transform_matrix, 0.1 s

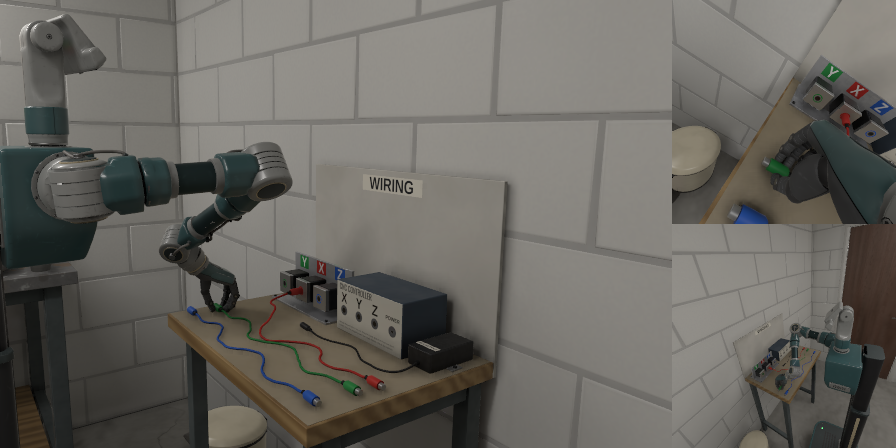R 441 54 16, 8 13 -99, 99 -10 7, 14, tips 16 32 125, 21 61 126, 4 60 126, -13 59 122, -27 61 109. Base. Camera -240 -1167 459, 66 74 -16, 75 -66 1
matrix: 0.088 0.993 0.083 0.441 0.987 -0.098 0.127 0.054 0.134 0.071 -0.988 0.016; gripper: 0.014; thumb: 0.016 0.032 0.125; index: 0.021 0.061 0.126; middle: 0.004 0.060 0.126; ring: -0.013 0.059 0.122; little: -0.027 0.061 0.109
base: 0.000 0.000 0.000

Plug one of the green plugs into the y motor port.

gripper: 0.000; thumb: 0.017 0.052 0.117; index: 0.020 0.051 0.122; middle: 0.004 0.056 0.123; ring: -0.013 0.057 0.122; little: -0.028 0.058 0.109
